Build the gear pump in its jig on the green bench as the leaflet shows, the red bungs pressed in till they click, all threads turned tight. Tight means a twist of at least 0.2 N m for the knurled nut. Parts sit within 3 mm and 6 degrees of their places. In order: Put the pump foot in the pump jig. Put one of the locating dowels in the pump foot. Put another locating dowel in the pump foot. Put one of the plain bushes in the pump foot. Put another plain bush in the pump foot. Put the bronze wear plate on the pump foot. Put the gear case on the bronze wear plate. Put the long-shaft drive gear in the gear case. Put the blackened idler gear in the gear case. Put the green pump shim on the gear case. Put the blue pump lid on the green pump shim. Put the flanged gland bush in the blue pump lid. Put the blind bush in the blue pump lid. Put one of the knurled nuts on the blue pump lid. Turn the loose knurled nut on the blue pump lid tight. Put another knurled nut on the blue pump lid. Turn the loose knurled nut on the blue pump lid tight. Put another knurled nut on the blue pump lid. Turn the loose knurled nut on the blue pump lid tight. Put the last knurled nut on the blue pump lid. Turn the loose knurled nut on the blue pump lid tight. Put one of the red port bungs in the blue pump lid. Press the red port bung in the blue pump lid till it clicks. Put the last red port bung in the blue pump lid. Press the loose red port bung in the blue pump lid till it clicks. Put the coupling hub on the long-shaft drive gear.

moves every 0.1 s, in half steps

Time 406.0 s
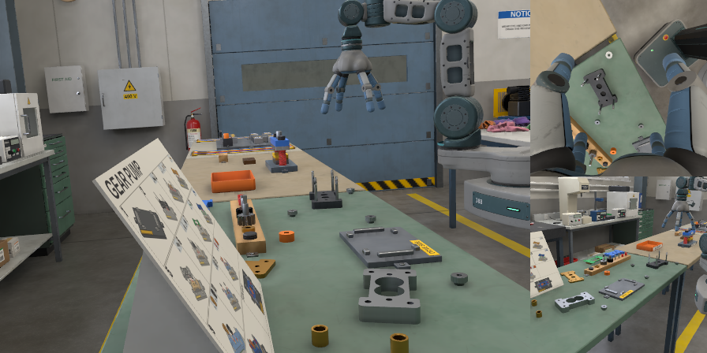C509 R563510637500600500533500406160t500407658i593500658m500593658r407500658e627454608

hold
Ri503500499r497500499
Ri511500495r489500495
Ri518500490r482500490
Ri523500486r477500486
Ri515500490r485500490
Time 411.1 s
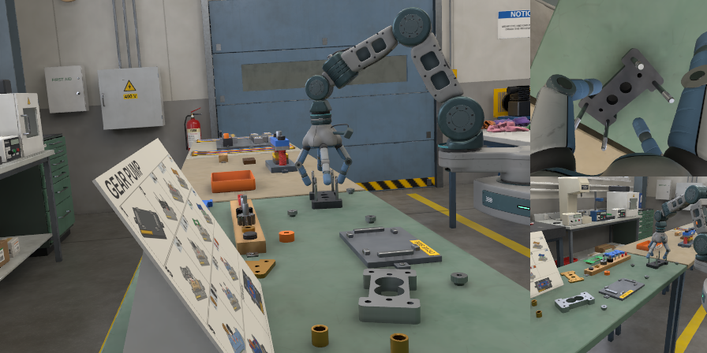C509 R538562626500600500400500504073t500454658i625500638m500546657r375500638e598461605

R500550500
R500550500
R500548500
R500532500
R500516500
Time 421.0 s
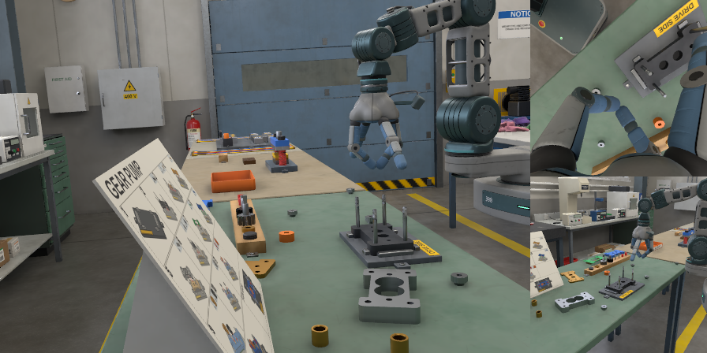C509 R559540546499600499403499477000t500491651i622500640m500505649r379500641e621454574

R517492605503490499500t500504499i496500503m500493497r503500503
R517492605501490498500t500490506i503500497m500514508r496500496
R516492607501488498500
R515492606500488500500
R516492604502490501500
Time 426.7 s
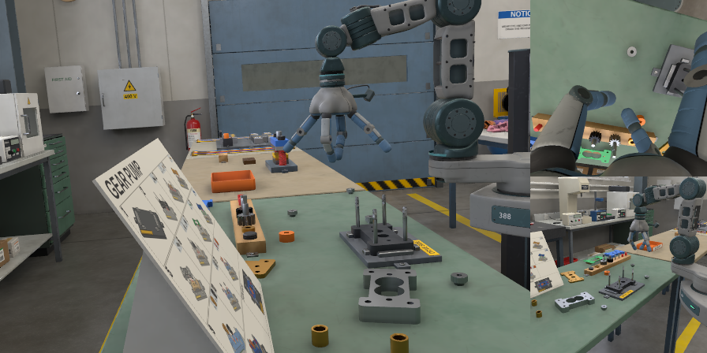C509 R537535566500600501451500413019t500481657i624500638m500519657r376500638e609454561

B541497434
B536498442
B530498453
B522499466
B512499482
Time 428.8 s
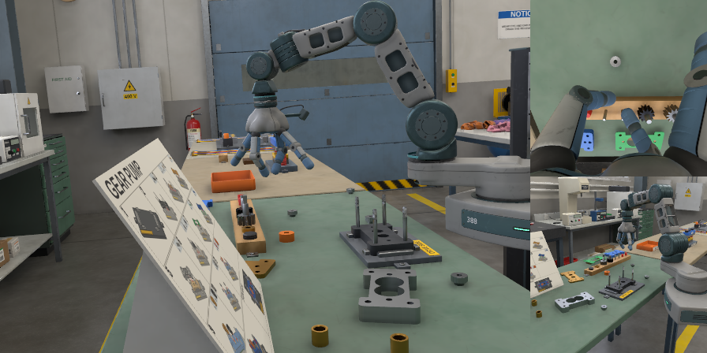C509 R497546588501600500435501424019t500481657i624500638m500519657r376500638e566461567

R408536534
R413538535
R435536524
R459528515
R481514505
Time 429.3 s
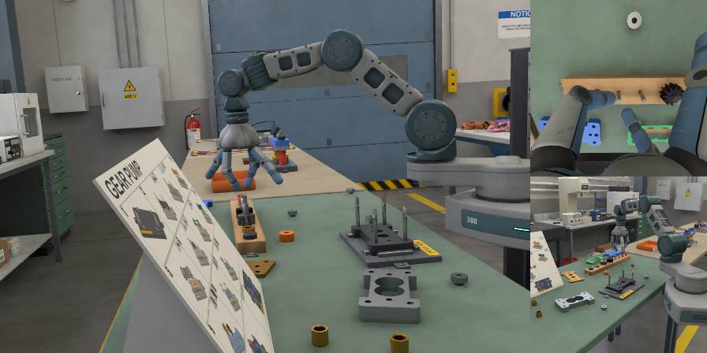C509 R480555595501600500435500424019t500481657i624500638m500519657r376500638e547475572

hold
hold
hold
R500514500
R498528499
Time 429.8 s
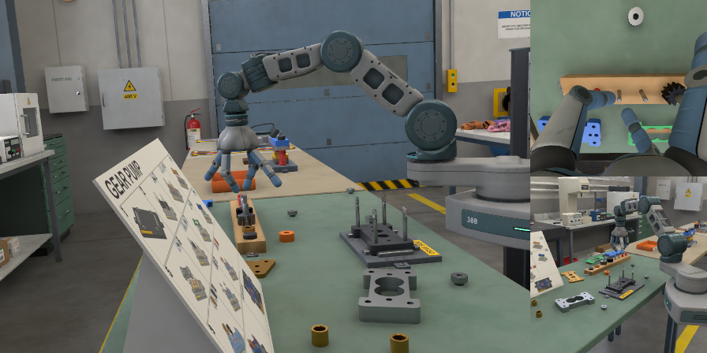C509 R480556595500600500435500424019t500481657i624500638m500519657r376500638e547476572

R498534499
R501532498
R500522500
R500512500
hold
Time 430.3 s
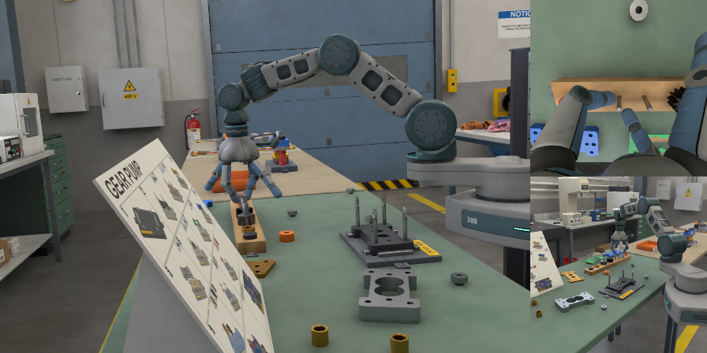C509 R480563595500600500435500424019t500481657i624500638m500519657r376500638e545478573

hold
hold
Rt500505500m500496500
hold
Rt500505500m500495500
Rt500505500m500495500
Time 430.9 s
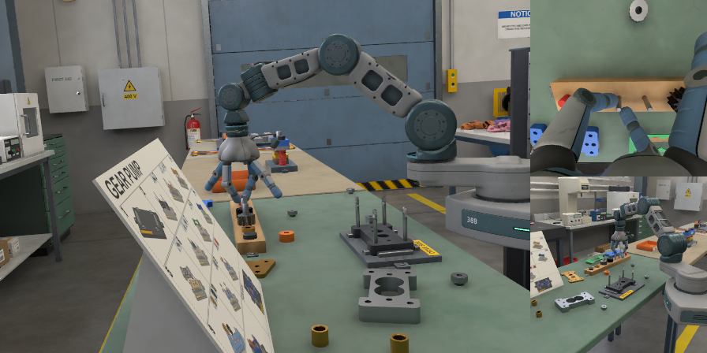C509 R480563595500600500435500424010t500486658i624500638m500515657r376500638e546477573

Rt500505500m500495500
Rt500505500m500495500
Rt500501499m500499499
Rt500505496i498500502m500491494r501500501
Rt500510493i495500504m500483489r505500504
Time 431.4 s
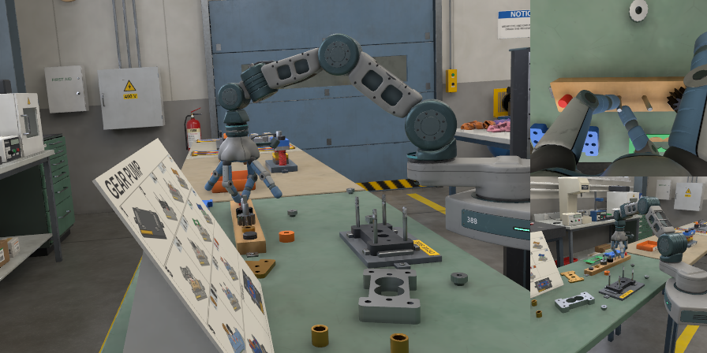C509 R480563595500600500435500424004t500489657i624500638m500512657r376500638e546477573

Rt500513492i493500506m500479487r507500506
Ri493500505m500481489r507500506
Ri493500505r507500505
Ri493500505r507500505
Ri493500505r507500505
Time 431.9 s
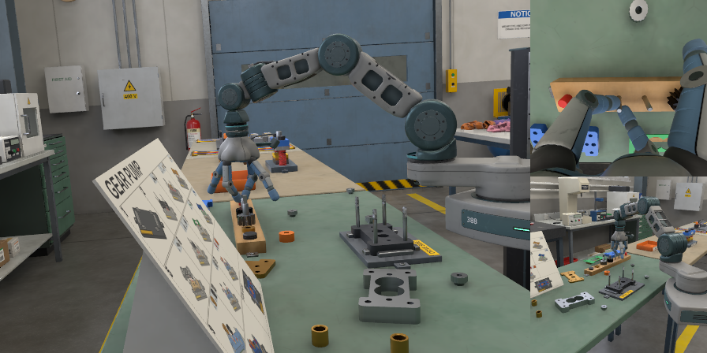C509 R480563595500600500435500424002t500490656i613500646m500511656r387500647e545477573

Ri494500504r507500505
R500486500i493500504r507500505
R500462500i494500504r507500504
R506436497
R515414490500496500500i496500503r503500502
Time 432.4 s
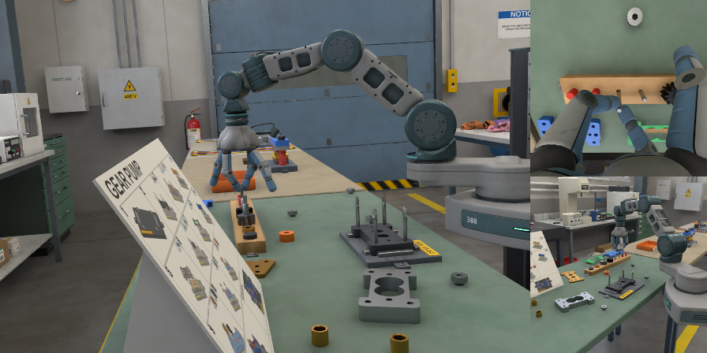C509 R480553594500600500435500424002t500490656i605500652m500511656r396500653e547475572

R537416480500490500500i494500503r504500502
R563436467498484499500i493500504r504500502
R585462457499480497500t500512494r502500501
R593482452499478497500r502500501
R595496449498476499500e593454480
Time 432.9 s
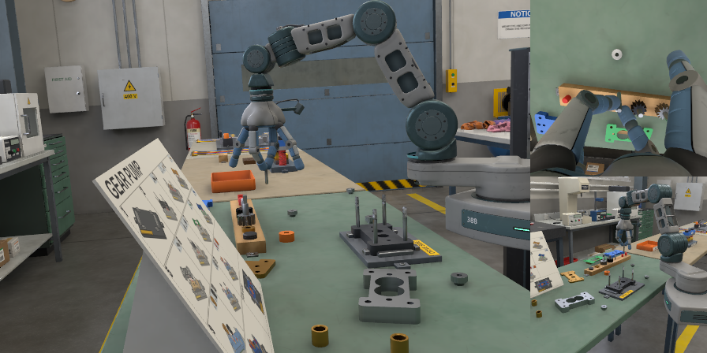C509 R499541584499600500449500414002t500490657i598500656m500511656r400500655e565461566

R598504448498476499500e593464483
R598504448498476499500
R594504442499476497500
R588506436499476497500
R584506428499476497500
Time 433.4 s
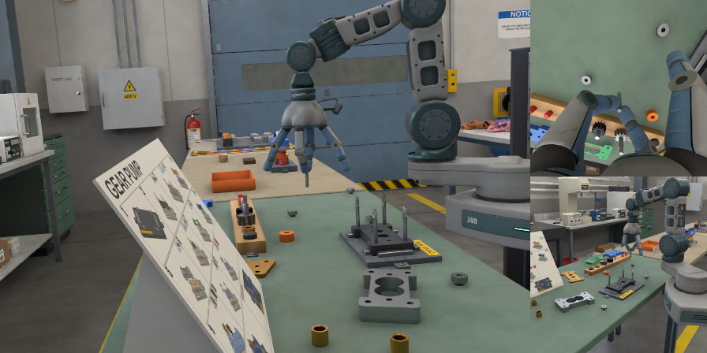C509 R524542569499600500469500405002t500490657i598500656m500511657r400500655e590454560

R576506422499478497500
R568506415498478499500
R560506410497476498500
R554506404498476496500
R549508401499476497500
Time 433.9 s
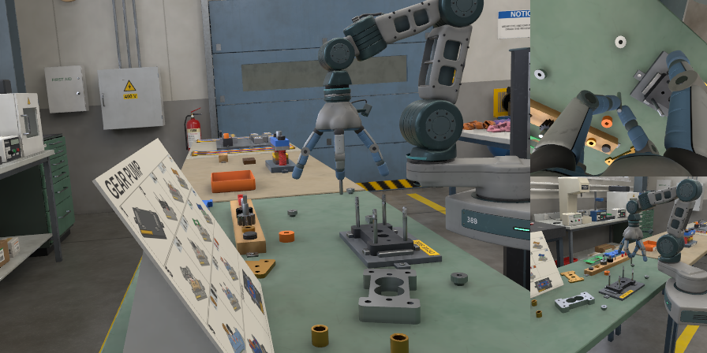C509 R540544546500600499489499401002t500490657i598500656m500511657r401500655e607456556

R545510399498476499500
R545520403498476499500
R542536409498478496500e488502505
R532546429499484497500e472494509
R519544460498490499500e463490511
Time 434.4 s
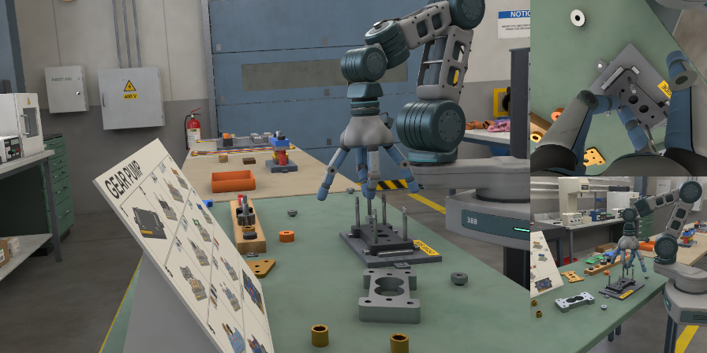C509 R551552524501600500508500400002t500490657i598500656m500511657r401500655e608457557

R507532483m500480488r501500500e471490511
Re484494507
hold
Rr501500500
hold
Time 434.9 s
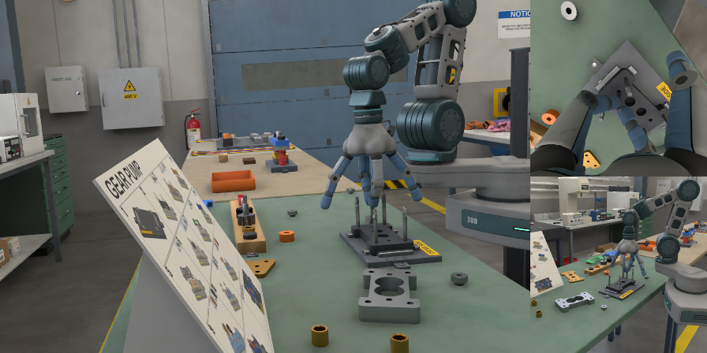C509 R551555523501600499508498400002t500490657i598500656m500511656r402500655e604456558

R499502502
R500506500499500502500
R500510500e492498509
R500512500e488496509
R500512500e488496505
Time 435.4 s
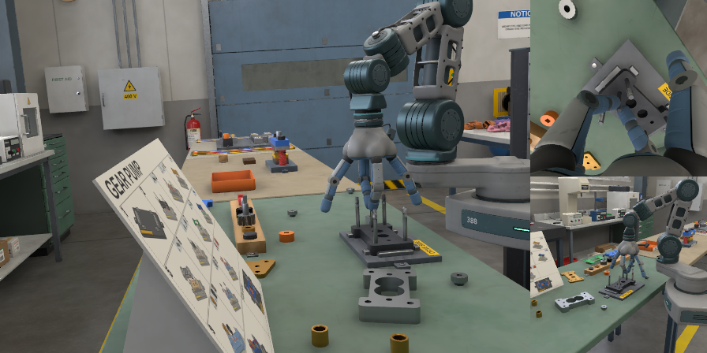C509 R551557523500600498508498400002t500490657i598500656m500511656r403500656e602455559

R501510498e490496501
R500510500e490496501
R500500500e503502499 B500500500
Re505502499
hold
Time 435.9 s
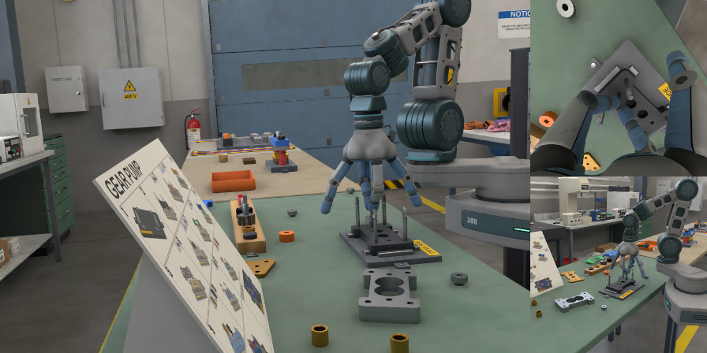C509 R551558522500600498508498400002t500490657i598500656m500511656r403500656e602455559

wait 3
Rt500508496m500487493
Rt500502499m500497498
Rt500498500m500502500
Rt500496500m500504500
Rt500496500
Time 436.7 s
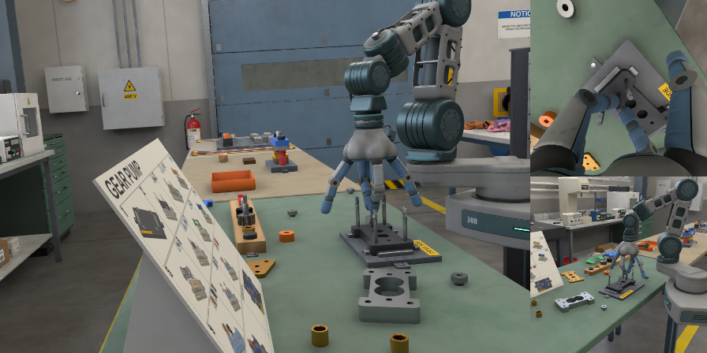C509 R551558522500600498508498400008t500487657i598500656m500514657r403500656e602455559

hold
Rt500497500i511500494r489500494
Ri515500491m500501500r482500490
R500494500t500498500i515500491m500502500
R500480500503500499500i514500490m500502501r486500491
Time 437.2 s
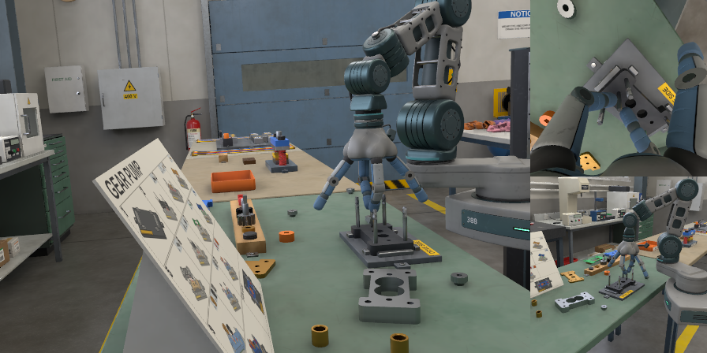C509 R551557522500600498508498400014t500483657i612500648m500516657r386500647e602455559

R502470501504500500500i512500491r489500491e503500515
R500480500i510500492e499500513
R500494500r494500495
Ri504500497
hold
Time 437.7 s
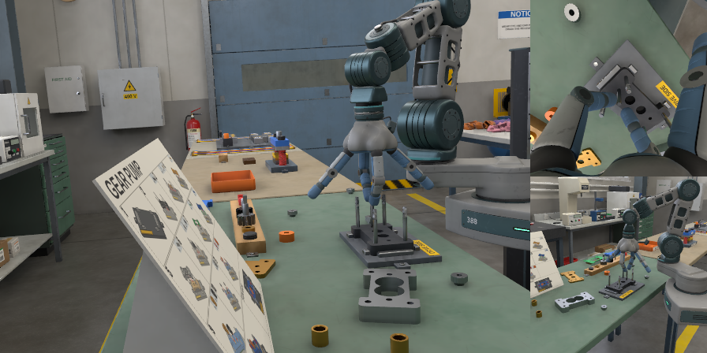C509 R551553522500600500508500400016t500483657i624500638m500518658r376500639e602455561

hold
R499500497
R499500495t500504501m500494500
hold
Rt500504500m500494500
Rt500506500m500494500
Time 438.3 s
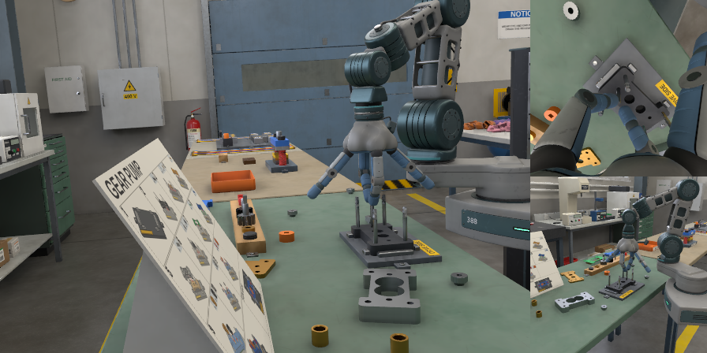C509 R551553522500600500508500400007t500487658i624500638m500513658r376500638e602455561

Rt500506500m500494500
Rt500505500m500494500
R500502500t500506497m500491495
R500506500t500503498i497500503m500495497r503500502e489496503
R500512500t500504497i496500503m500493495r503500503e486496504
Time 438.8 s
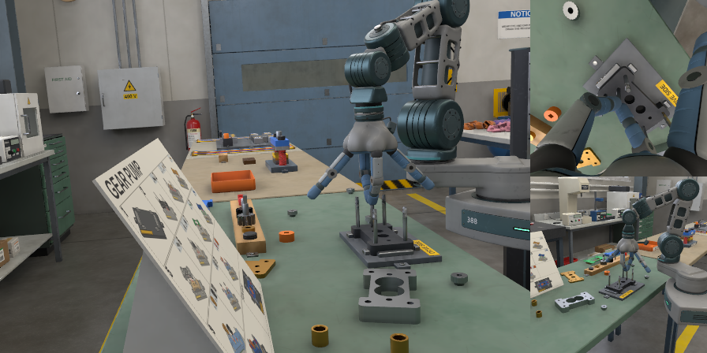C509 R551554522500600500508500400000t500493657i624500638m500506657r377500639e601455561

R502514501t500506498m500492496r504500503e488498500
R502516501t500505498i498500502r504500503e489498498
R501520503i497500502e488498497
R502522504i498500502e488500497
R502524504e489500496
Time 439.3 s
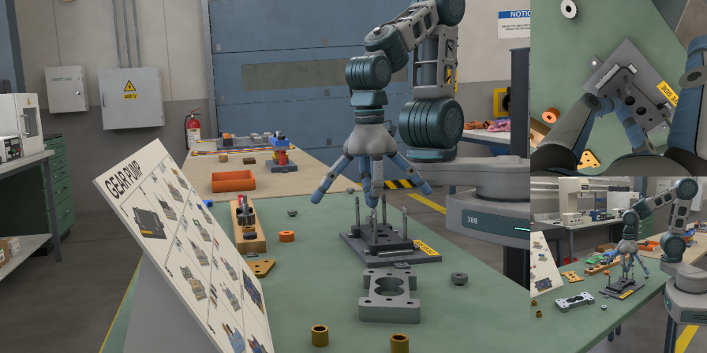C509 R551555522500600500508500400000t500494657i619500643m500506657r382500643e599454562

R502522504e489500496
R503510502t500505497m500491495e493498500
R502504501t500506496i499500501m500489494r501500501e495498501
Rt500508496m500488493r502500502
Ri498500501m500487492r503500503
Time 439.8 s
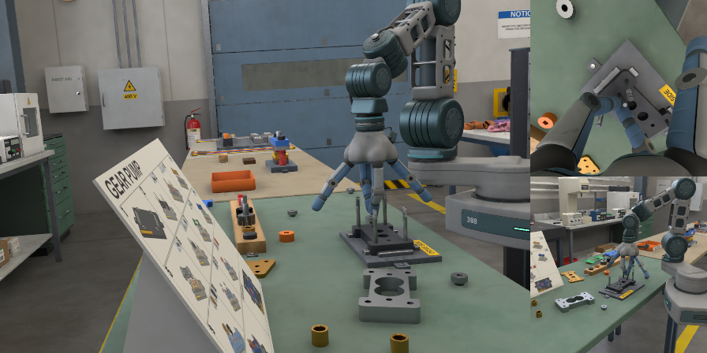C509 R551559522500600500508500400000t500493657i618500643m500507657r383500644e597454562

Rt500510495i499500501m500485492r505500504
Rt500510494i498500501m500484491
Rt500511494i496500503m500483490r501500501
Rt500512493m500482489r502500501
Rt500511494i497500502
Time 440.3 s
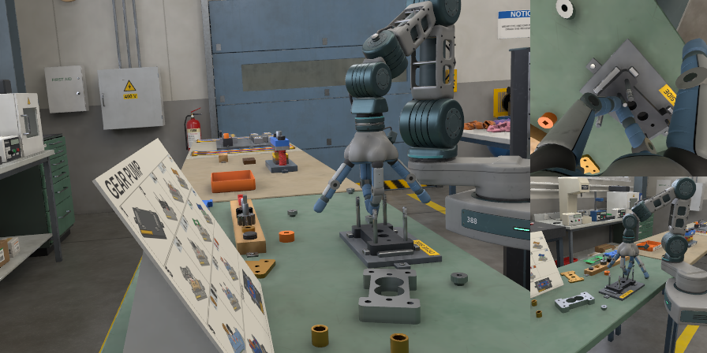C509 R551559522500600500508500400000t500493657i615500646m500507658r387500647e597454562

Rt500505496i502500498m500491493r498500498
Rt500495499i508500494m500503498r491500493
Rt500490500i511500491m500510500r488500491
Rm500510501
hold
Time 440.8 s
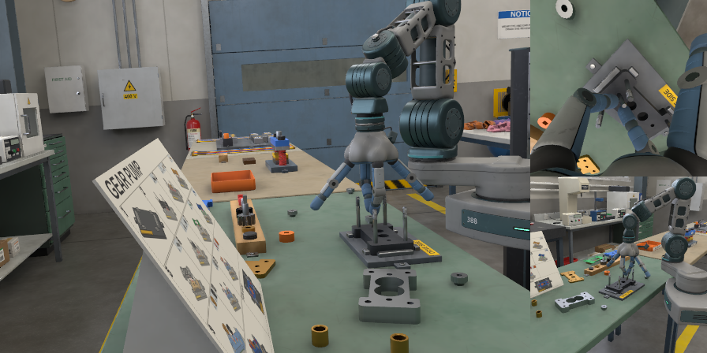C509 R551559522500600500508500400006t500487657i621500641m500511656r379500641e597454562

Rr498500498
hold
R500494500
R500478500
R500468500
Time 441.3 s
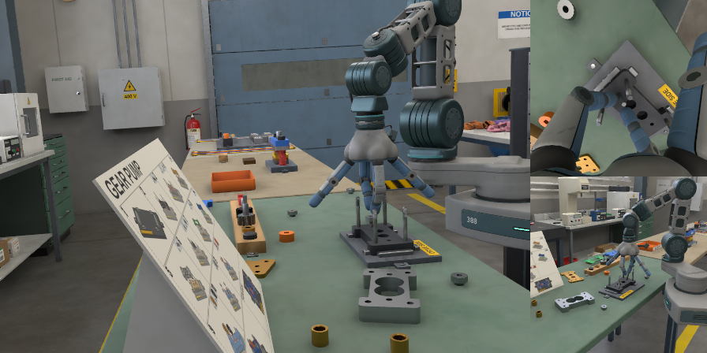C509 R551557522500600500508500400015t500483657i624500638m500517658r376500639e598454562

R498476499
hold
hold
hold
R500492500t500498500m500502500
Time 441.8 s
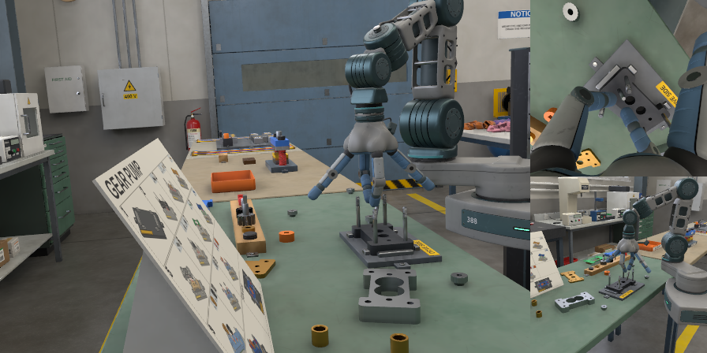C509 R551554522500600500508500400015t500483657i624500638m500517658r376500639e599454563

R500486500
R500488500m500502500
hold
hold
hold
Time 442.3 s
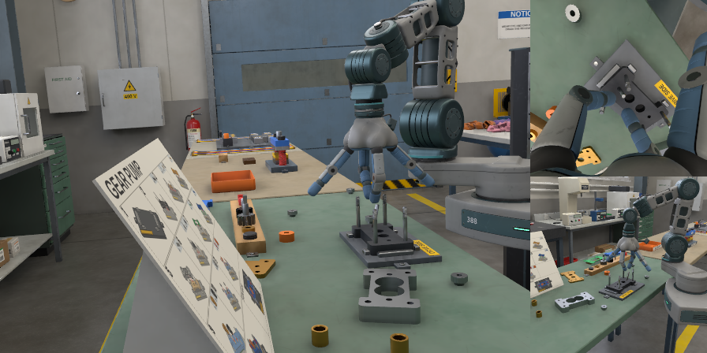C509 R551552522500600500508500400019t500481657i624500638m500519658r376500639e600454564

R511500502
R518500501500498500500
R515500502
R506504501
R500514500e487498499
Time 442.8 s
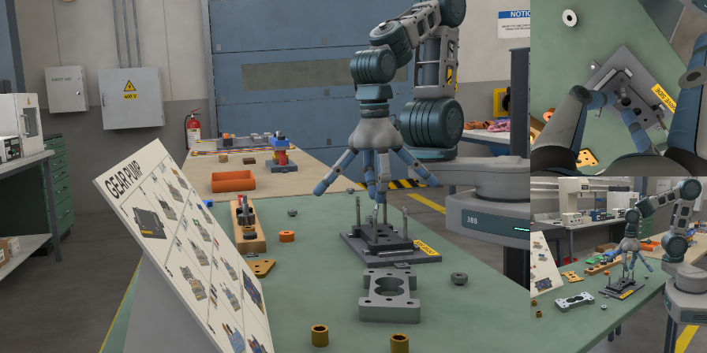C509 R554552523500600500509500400019t500481657i624500638m500519658r376500639e602455566

R498524499e480496495
R501530503e482498492
R500528500500500500500e484500491
R500518500
hold
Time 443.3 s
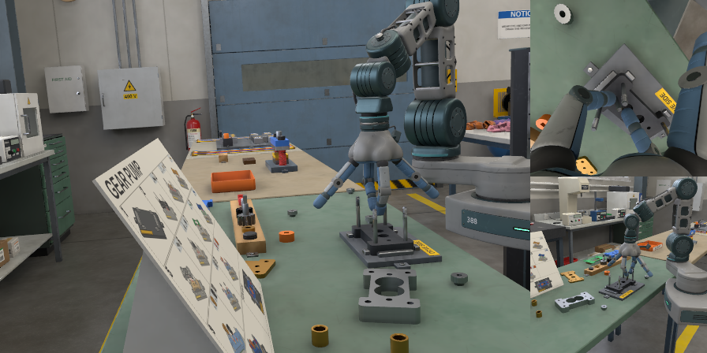C509 R554559523500600500509500400019t500481657i624500638m500519658r376500638e597454564

hold
Rt500504500m500495500
hold
Rt500505500m500495500
Rt500505500m500494500
Rt500505500m500494500
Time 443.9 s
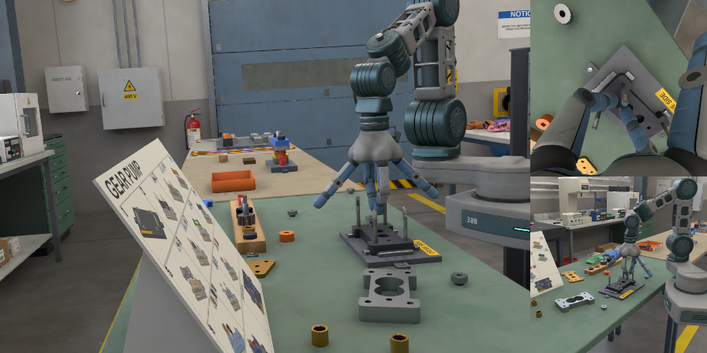C509 R554558523500600500509500400008t500486657i624500638m500514658r376500638e598454564

Rt500505500m500494500
Rt500501500m500497499
Rt500503498i499500501m500493496r501500501
Rt500506496i496500504m500488493r504500504
Rt500508495i493500506m500487492r507500506
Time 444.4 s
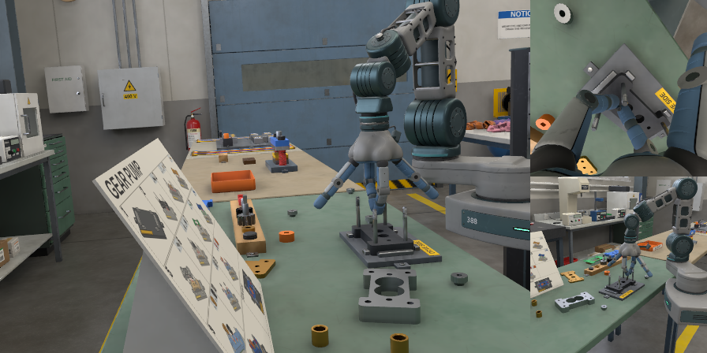C509 R554558523500600500509500400003t500489657i622500640m500511658r378500640e598454564

Ri493500506r507500506
Rt500508496i493500506m500487493r507500506
Ri493500505r507500505
Ri493500505r506500505
Ri494500504r505500504
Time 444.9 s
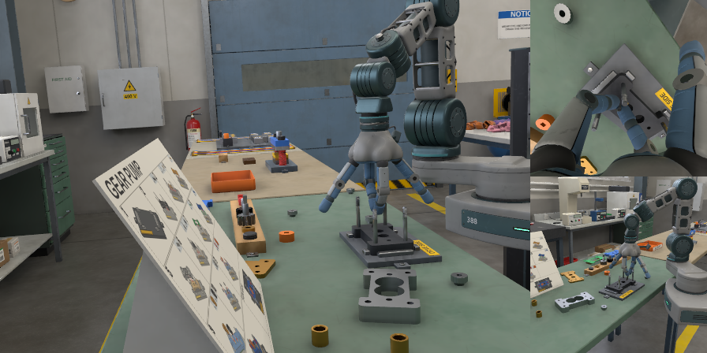C509 R554559523500600500509500400003t500489657i612500648m500511658r388500648e598454564

Ri493500505r506500504
R496500500i494500504r502500502
R491498499
R488498497i500500499r501500500
R489498498i501500500r499500500
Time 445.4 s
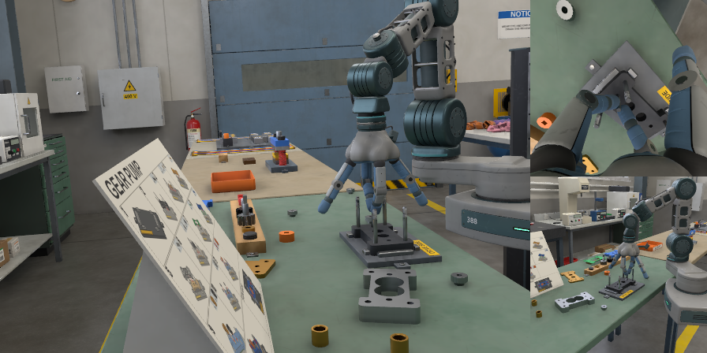C509 R552558522500600500509500400003t500489657i605500652m500511658r392500651e597454563

R494500499i499500500r501500500
Ri496500502r503500502
Ri499500501r502500501
Ri497500502r503500502
Rt500506497m500490495r501500501
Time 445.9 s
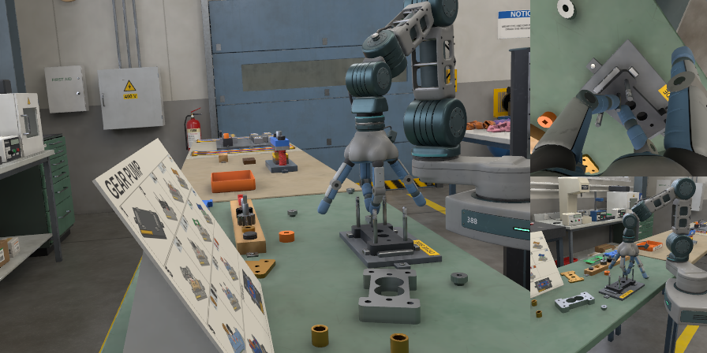C509 R551558522500600500509500400003t500489657i603500654m500511658r394500652e596454563

Rt500502499i499500500m500497498r499500500
Rt500499500m500501500
Rt500497500m500503500
R500500500t500495500m500505500
Rt500494500i511500493m500506500r492500494
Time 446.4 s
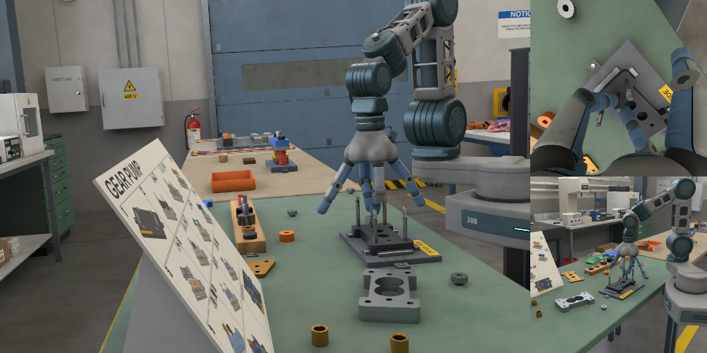C509 R551558522500600500509500400011t500485657i603500653m500515658r393500652e596454563

Rt500497500i514500490m500504500
Ri514500490r492500494
R500496500i512500491r490500491
R500482500r491500492
R500470500i506500495
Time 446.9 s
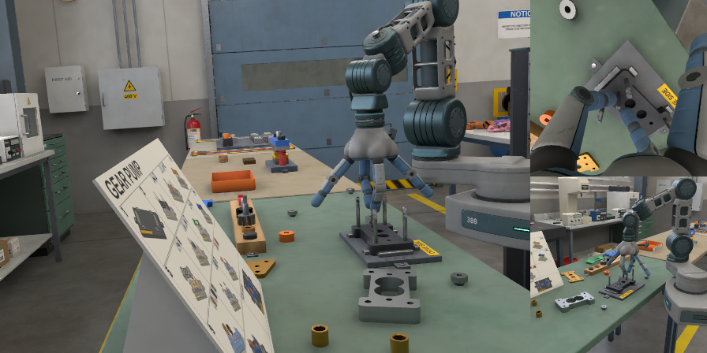C509 R551556522500600500509500400016t500483657i622500640m500517658r379500641e597454564

R500476500r495500496
hold
hold
hold
Rt500504500m500494499
hold
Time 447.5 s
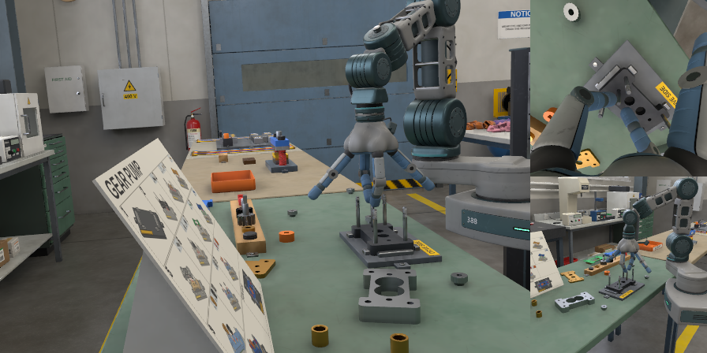C509 R551554522500600500509500400014t500483657i624500639m500517658r376500638e598454565

Rt500504500m500494500
Rt500505500m500495500
Rm500496500
Rt500505500m500495500
Rt500505500m500496500
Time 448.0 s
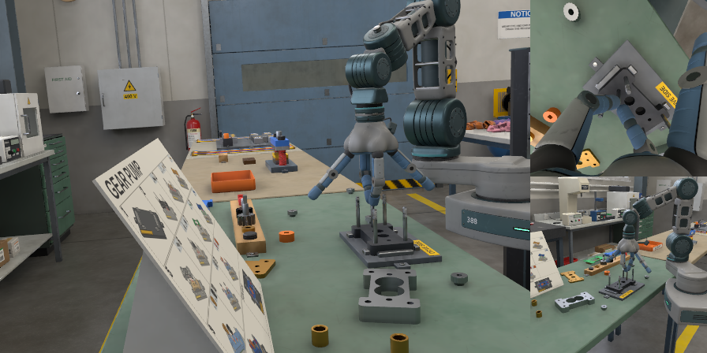C509 R551554522500600500509500400000t500490657i624500639m500509657r376500638e598454565

R500506500t500504498m500493497
R500510500t500518489i498500502m500473482r503500503
R500512500t500514491i493500506m500477485r507500506
R500514500t500511494i494500505m500482489
R502518501t500512494m500481488
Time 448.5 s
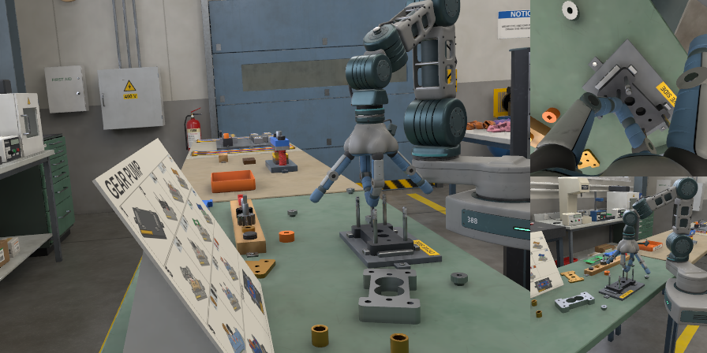C509 R551555522500600500509500400000t500494656i619500643m500506657r381500642e598454564

R501522503t500512493i497500502m500479487r504500503
R502524504t500511494i496500503m500481488r504500503
R502526504t500507496m500486492
R502528504t500503499i499500501m500491496r501500501
R502526504i501500499r499500499
